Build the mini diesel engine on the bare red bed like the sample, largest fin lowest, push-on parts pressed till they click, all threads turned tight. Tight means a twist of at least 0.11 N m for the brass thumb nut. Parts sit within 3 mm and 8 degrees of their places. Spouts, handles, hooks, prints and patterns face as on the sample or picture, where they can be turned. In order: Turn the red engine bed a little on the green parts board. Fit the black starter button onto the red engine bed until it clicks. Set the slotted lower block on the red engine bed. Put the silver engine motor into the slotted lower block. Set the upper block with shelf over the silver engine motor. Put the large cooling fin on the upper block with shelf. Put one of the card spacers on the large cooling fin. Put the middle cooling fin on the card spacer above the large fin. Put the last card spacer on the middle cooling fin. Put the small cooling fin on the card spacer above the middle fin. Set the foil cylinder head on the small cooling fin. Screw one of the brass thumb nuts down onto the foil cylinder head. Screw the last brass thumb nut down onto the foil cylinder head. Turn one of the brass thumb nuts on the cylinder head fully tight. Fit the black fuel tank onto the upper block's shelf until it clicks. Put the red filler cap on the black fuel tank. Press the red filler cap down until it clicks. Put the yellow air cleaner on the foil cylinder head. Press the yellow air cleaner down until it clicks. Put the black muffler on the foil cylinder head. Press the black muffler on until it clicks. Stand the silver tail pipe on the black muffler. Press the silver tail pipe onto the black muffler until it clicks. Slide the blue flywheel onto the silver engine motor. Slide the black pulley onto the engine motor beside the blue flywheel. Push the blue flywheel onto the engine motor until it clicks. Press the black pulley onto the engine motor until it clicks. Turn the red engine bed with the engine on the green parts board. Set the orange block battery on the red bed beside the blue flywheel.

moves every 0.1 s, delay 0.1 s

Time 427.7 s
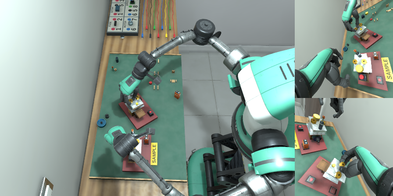C556 R476753422498600500417498444010t514533624i525558625m505558624r490543556l478542551e562710489 L470745363501600500548499412038t515490614i515417615m506457574r490459566l478461560e540730294

hold
hold
hold
R501498498500505500500t509529487i496485493m500488494
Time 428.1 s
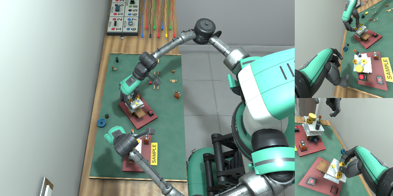C556 R476753422498600499415498447010t514534624i525558625m505558624r490543556l478542551e562710489 L470746363501600500548499412038t515490614i515417615m506457574r490459566l478461560e540730294

R501498498500510500500
R501498498500513500500
R501498498501513500500
R501498498501514500500
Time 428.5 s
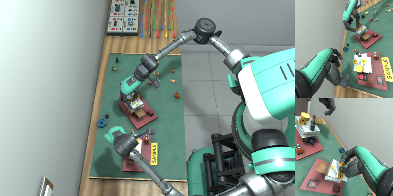C556 R476753422498600500408498461010t514534624i524558624m505558624r490543556l478542551e562709489 L470745363501600500548499412038t515490614i515417615m506457574r490459566l478461560e540730294

R501498498500514500500
R501498498500513500500
R501498498500513500500
R501498498501514500500e496492495
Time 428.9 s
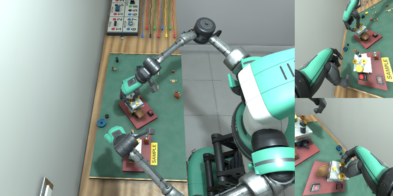C556 R476753422498600499402498479010t513534623i524558624m506559624r490543556l478542551e562708488 L470745363501600500548499412038t515490614i515417615m506457574r490459566l478461560e540730294

R500498499501513500500
R500498499500508500500t512529487m500487493
R500498499500504500500
hold
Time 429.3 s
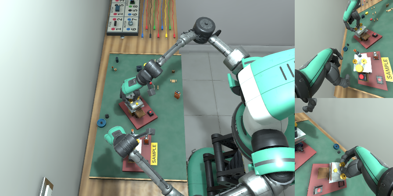C556 R476753422498600499400498491010t512534623i524558624m506559625r490543556l478542551e561706487 L471745363501600500548499412038t515490614i515417615m506457574r490459566l478461560e540730294

hold
R501498499501504500500
R501498499500509500500t513529487m499486493
R501498499500511500500
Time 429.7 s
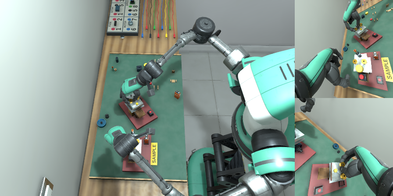C556 R476753422498600500400498496010t513534623i524558624m506559624r490543556l478542551e560706486 L470745363501600500548499412038t515490614i515417615m506457574r490459566l478461560e540730294

R501498499500511500500
R500498499501508500500
Rt498520491i497486494m500483491
Rt492509495i498491496m500489494
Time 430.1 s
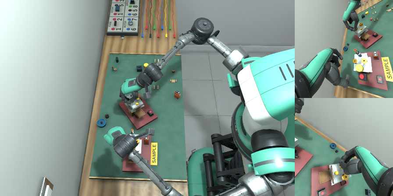C556 R475753421498600500400498507000t527551617i523555623m506557624r490543556l478542551e558705484 L470746362501600500548499412038t515490614i515417615m506457574r490459566l478461560e540730294

Rt492511495i498489496m499488494
Rt494511495
R503499501t493504499i500493498m499492496r500499502l500499501
R502499501t490490504i501500500m500499499r500499504l501499502
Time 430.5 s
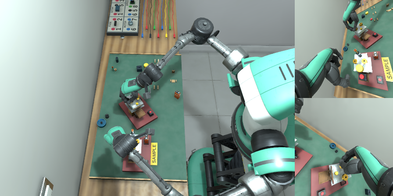C556 R475752421498600500400498507000t527551618i522557624m506557624r490543556l478542551e558705484 L470746362501600500548499412038t515490614i515417615m506457574r490459566l478461560e540730294

R501498501t489481507i501505501m500505501r500496507l501498507
R500498501t489480507i501505501m500506502r500498507
R501497502t488481506m500505501r500499505
R501498503t488483504r500501503l500499502
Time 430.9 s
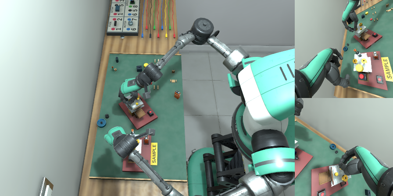C556 R475751420498600499400498507006t523541622i524562625m506562625r490540564l479540558e558705484 L471745362501600500548500412038t515490614i515417615m506457574r490459566l478461560e540730294

R501496504t487484503m500500499r500500502l500500501
R500493504t490489501m500499500l500500501
R500491502t496496500
R501491500t503503500
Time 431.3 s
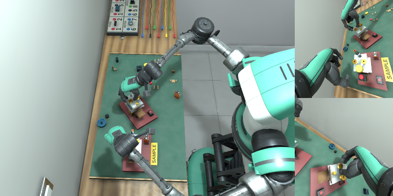C556 R475749422498600500400498507023t510525625i524562626m506562625r490540566l478539559e558704484 L471745363501600500548499412038t515490614i515417615m506457574r490459566l478461560e540730294

R501494499t505506500
hold
hold
hold
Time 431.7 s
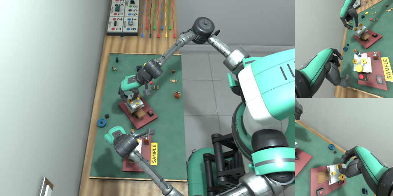C556 R475747421498600500400498507017t514531625i524562626m506562625r490540566l478539559e558704484 L471745363501600500548499412038t515490614i515417615m506457574r490459566l478461560e540730294

R502499500t501497500i500504500m500504500
R504498500
R504498500
Ri500501500
hold
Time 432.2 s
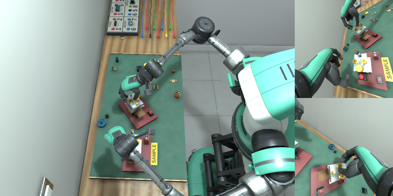C556 R476747421498600500400498507023t515528625i524566626m506566625r490540566l478539559e559704484 L471745362501600500548499412038t515490614i515417615m506457574r490459566l478461560e540730294

hold
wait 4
R500505501e500498499
R499510502
R499513501
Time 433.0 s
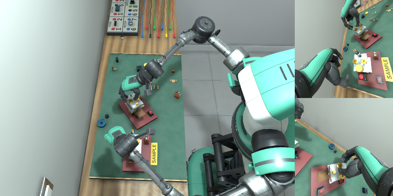C556 R476749422498600500400498507024t515528625i524566626m506566625r490540566l478539559e559703484 L471746362501600500548499412038t515490614i515417615m506457574r490459566l478461560e540730294

R500512500
R501508500
hold
hold
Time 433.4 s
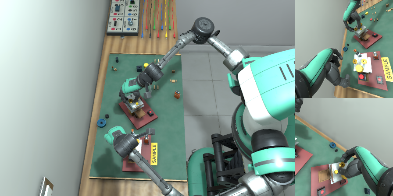C556 R476752422498600500400498507024t515528625i524566626m506566625r490540566l478539559e559705484 L471745363501600500548499412038t515490614i515417615m506457574r490459566l478461560e540730294

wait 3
R500499500
hold
R500499500
hold
hold
R500499500500497499500t500504499i500498500m500499500
R500499500500491499500t500508498i499496499m500497499r500500498l501500498
R501500500500474500500t500503500i500499500m500499500r500501500l501500500
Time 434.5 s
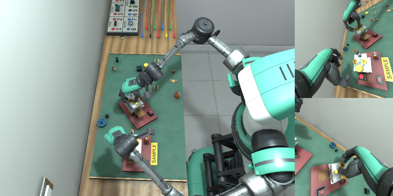C556 R476752422499600500400499504021t515529624i524565626m506566625r490540566l478539559e559705485 L471745362501600500548499412038t515490614i515417615m506457574r490459566l478461560e540730294

R501500500500457500500t500505499i500498499m500498499r500500499l500500499
R500500501499449500500t500498500i500501500m500500501r500500501l500500501e507513510
R499500501499448500500
R499499500499448501500t499497501
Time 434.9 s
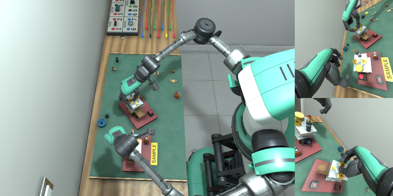C556 R476752422499600500414500449018t515531624i524563625m506564625r490540565l479539559e562710489 L471745363501600500548499412038t515490614i515417615m506457574r490459566l478461560e540730294

R500499499499449501500
R500499499499462501500
Rt500501500
R501500500500495500500
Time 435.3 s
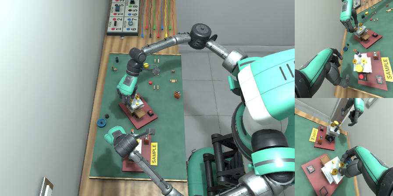C556 R476752422498600499458499409020t515529625i523564625m506564626r490540566l479539559e557715485 L470746362501600500548499412038t515490614i515417615m506457574r490459566l478461560e540730294

hold
hold
Rt500503500m500498500
Rt500506500i500496501m500494500
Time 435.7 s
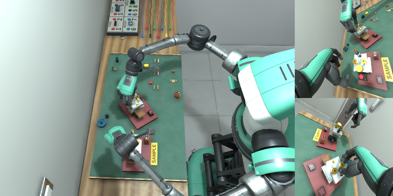C556 R476752422498600499460499408019t515530625i523564625m506564626r490540566l479539559e557715485 L471745363501600500548499412038t515490614i515417615m506457574r490459566l478461560e540730294

Rt500504500
Rt500501499i500495500m500495499
R500500500t501511497i500496499m500495498
Rt502523492i499491496m499490495r500500497l500500498
Rt504534486i498487494m499485492
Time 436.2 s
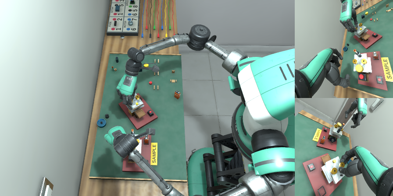C556 R476752422498600499460499409013t515532625i524560626m506560626r490540566l479539559e557715485 L471745362501600500548499412038t515490614i515417615m506457574r490459566l478461560e540730294

Rt503534485i497486494m499484492r500500497l501500497
R500499499500501500500i497487495r500500497
Rt501524491i498491497m499488495r500500497l501501498
Rt502526489i498490496m499487494r500500497l500500498
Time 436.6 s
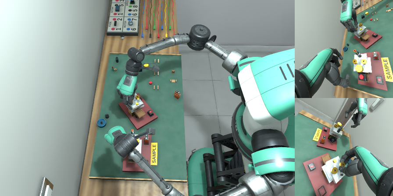C556 R476752422498600499459499409010t516534625i524559625m506560625r490540562l479539556e557715485 L471745363501600500548499412038t515490614i515417615m506457574r490459566l478461560e540730294

Rt502529487i498488495m500486493r500500497l500500498
Rt503532485i497487495m500484492l500500498
R499499499500502500500r500501497l500501498
R500499499500503500500l500501498
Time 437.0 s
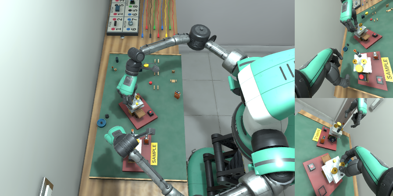C556 R476752422498600499458499409010t516534624i523559625m506559625r490540558l479540553e557715485 L471745363501600500548499412038t515490614i515417615m506457574r490459566l478461560e540730294

R499499499500505501500t503532485e503495502
R499499499500508501500
R499499500500511500500r499501499l500501499
R499499500500512500500
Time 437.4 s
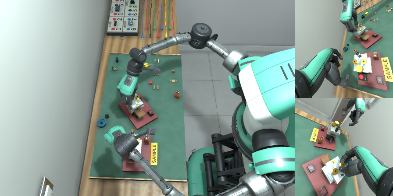C556 R476752422498600500449499414010t514534624i523559625m506560626r490541557l478541552e559714486 L471745363501600500548499412038t515490614i515417615m506457574r490459566l478461560e540730294

R499499500500510500500
R499499500500506500500r500502499
R499499500500504500500
R499499500500504500500
